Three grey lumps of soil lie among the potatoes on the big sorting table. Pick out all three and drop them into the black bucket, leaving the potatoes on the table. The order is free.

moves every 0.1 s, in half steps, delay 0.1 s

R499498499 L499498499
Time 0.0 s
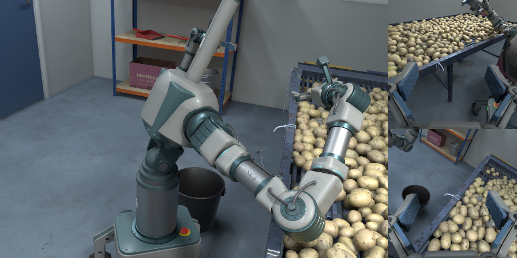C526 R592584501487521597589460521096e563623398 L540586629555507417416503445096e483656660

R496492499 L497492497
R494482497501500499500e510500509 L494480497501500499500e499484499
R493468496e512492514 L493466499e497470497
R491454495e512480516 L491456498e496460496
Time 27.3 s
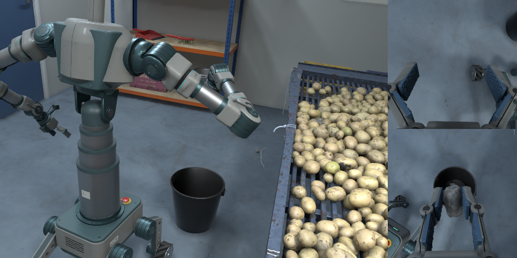C526 R526650628490578561599501516029e548624519 L343717653539582542588482455096e294614583

R498600523499502499500
R497600524499502499500
R497600524499504499500
R497600524
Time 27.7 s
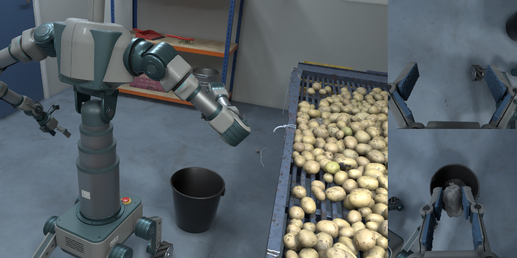C526 R526673634491579560599501514029e541634522 L343717653539582542588482455096e294614583

R497598524
R497598524499502499500
R500598524
R500598524
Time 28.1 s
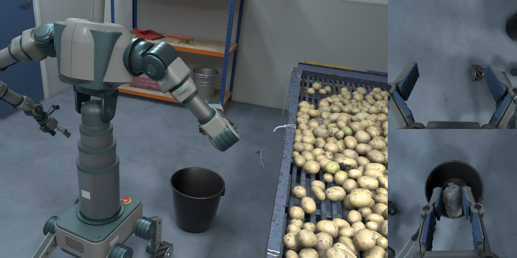C526 R525694640492580560599500513029e534642528 L343717653539582542588482455096e294614583

R497598524500502500500
R497598524
R497596524499504499500
R497596524
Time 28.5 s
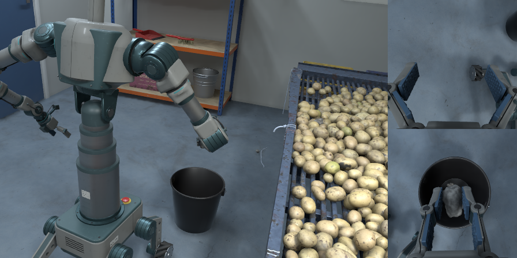C526 R525717646492580559599501512028e525648538 L343717653539582542588482455096e294614583

R499596526
R498590523
R498582520499502499500
R498566517
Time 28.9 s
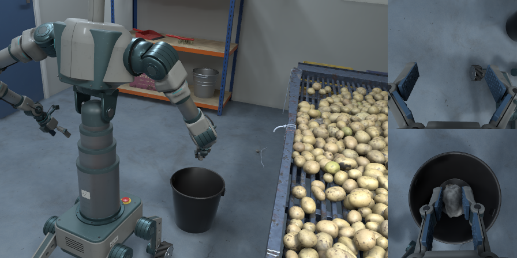C526 R524737651493581559599500511028e516650553 L343717653539582542588482455096e294614583

R499548513
R502524507
hold
hold
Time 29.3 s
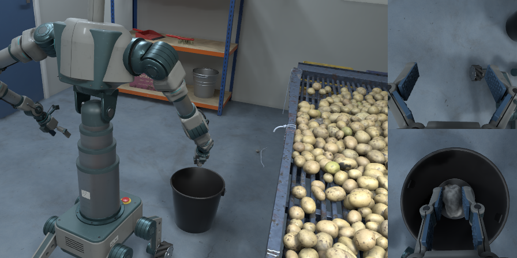C526 R524744653494581558599500510029e511649562 L343717653539582542588482455096e294614583

hold
hold
R500496497501500501531
hold
R500496497500500500500
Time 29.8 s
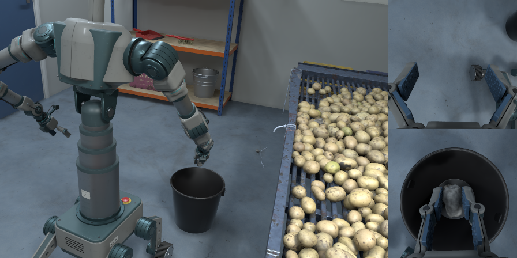C526 R524744653494581559600500510029e511649562 L343717653539582542588482455096e294614583

R500496500
hold
hold
hold
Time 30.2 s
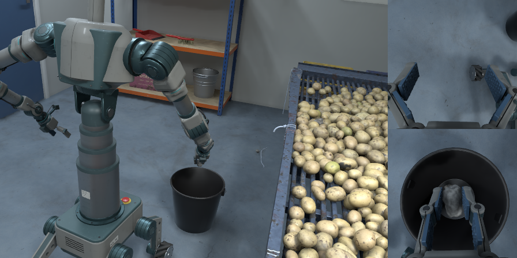C526 R524744653494581559600500510037e511649562 L343717653539582542588482455096e294614583

hold
hold
hold
R503492497500500500536
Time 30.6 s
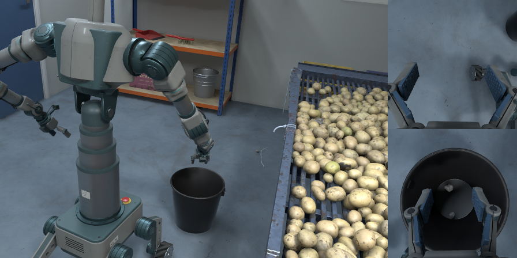C526 R524744653494581559600500510060e511649562 L343717653539582542588482455096e294614583

R514472491500502500500
R528450487501504499500
R541428481503506500500
R547412478501508501500
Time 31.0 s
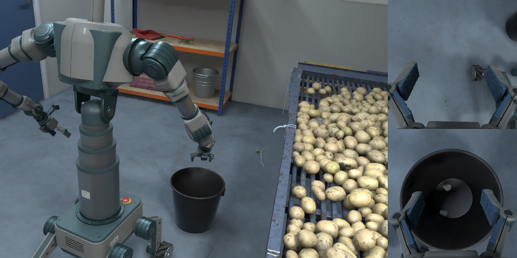C526 R528737652496581559600499508096e519649552 L343717653539582542587482455096e294614583

R552404474501508501500
R554402476504508501500
R557402476504510501500
R555400474501510501500
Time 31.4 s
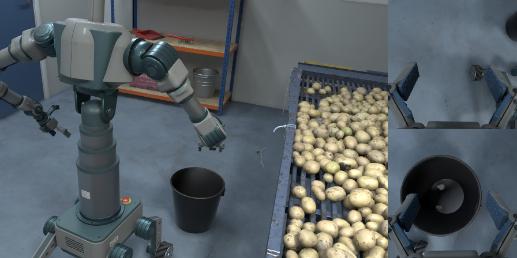C526 R541715646500580561600499501096e530644538 L343717653539582542588482455096e294614583

R555400474501510501500
R555400474504510501500
R555402474504508501500
R557400473503508500500
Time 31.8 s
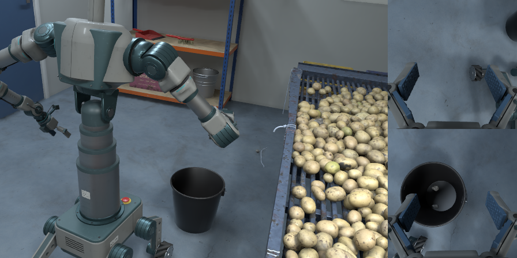C526 R550696641504578562600500494096e539637529 L343717653539582542588482455096e294614583

R558398471503510500500
R558400471503510500500
R556402470503510503500
R556402470503510503500
